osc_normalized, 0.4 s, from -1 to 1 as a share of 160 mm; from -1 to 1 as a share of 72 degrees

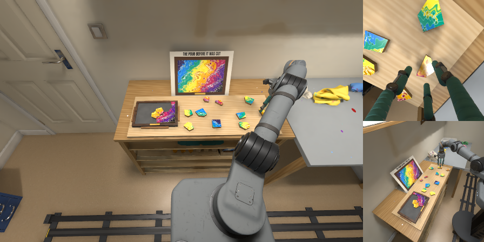R 610 -384 75, 0 -1 -100, 97 -25 0, 58. Base. Camera 12 166 813, 58 -2 -82, -3 -100 0

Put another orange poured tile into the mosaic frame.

[-0.001, -0.043, -0.036, 0.000, -0.001, -0.017, 0.10, 0.000, 0.000, 0.000]
